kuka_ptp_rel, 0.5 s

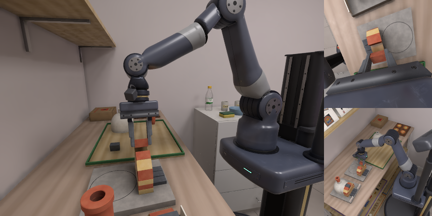R joints 3 35 82 14 64 -96, 532 27 133, 1 22 -98, 100 -5 0, 39. Torso joints 516. Base. Camera 592 465 335, -27 -94 -22, -96 28 -1

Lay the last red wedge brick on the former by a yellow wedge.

PTP_REL {A1 -0.04, A2 0.37, A3 0.37, A4 0.37, A5 -0.80, A6 -0.43}
GRIP(33.5)
